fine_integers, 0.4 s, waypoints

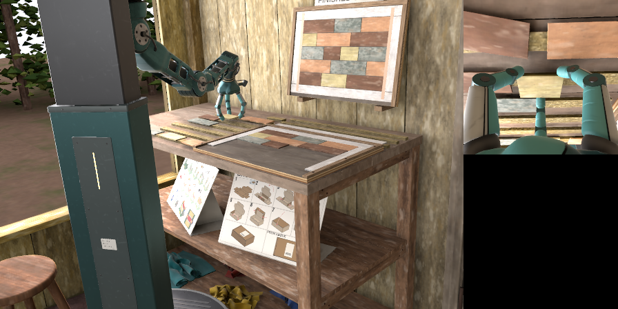R 675 -97 36, 0 0 -100, -89 -45 0, 67, tips 0 -41 152, 35 20 152, -38 22 153. Base. Camera -1157 -704 452, 91 31 -29, 30 -95 -8
67458,-9695,3590,26697,-16489,50,6658,0,-4070,15226,3467,2002,15240,-3814,2202,15260,0,0,0

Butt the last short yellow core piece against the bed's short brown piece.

66005,-10862,5091,26754,-16514,-52,5187,0,-3789,15184,3053,1809,15178,-3030,1811,15162,-5,0,2
